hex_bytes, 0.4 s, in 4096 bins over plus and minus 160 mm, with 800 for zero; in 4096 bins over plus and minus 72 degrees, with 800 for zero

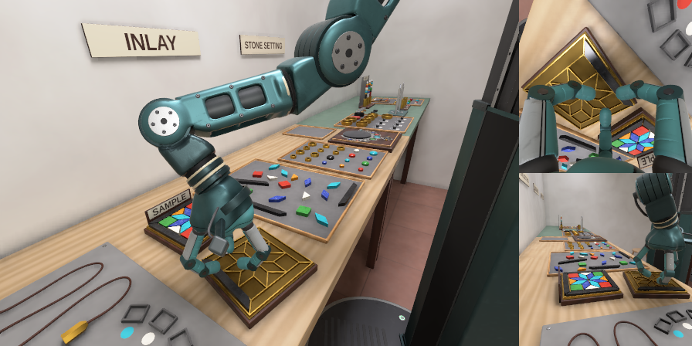R -67 309 317, 0 100 3, -91 -2 40, 34, tips 0 -25 136, 22 13 136, -22 13 136. Base. Camera 352, -2 41 91, 100 5 0

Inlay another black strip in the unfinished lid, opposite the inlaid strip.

4498C07DC80A817B5EC58800800800800800800800800800800800800
